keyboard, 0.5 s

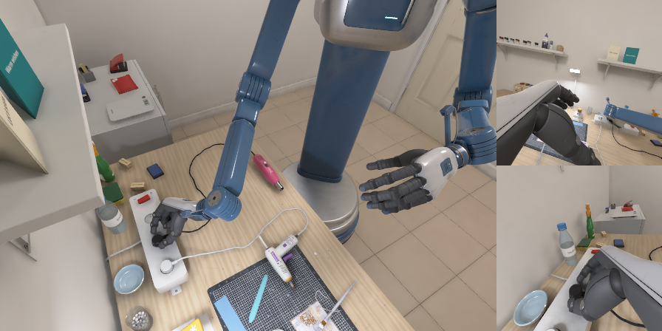R -295 799 427, -55 72 -43, -62 -1 79, 25, tips 22 34 177, 22 99 178, 9 62 105, -14 57 94, -30 55 85. L 326 538 460, -80 56 20, 46 35 82, 136, tips 21 15 175, 30 -148 177, 6 -149 178, -18 -150 173, -40 -147 146. Camera 1628, 0 73 68, 100 0 0

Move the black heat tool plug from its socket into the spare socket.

R> a2 f7 s2 z2 thumb -1 0 0 index 0 1 1
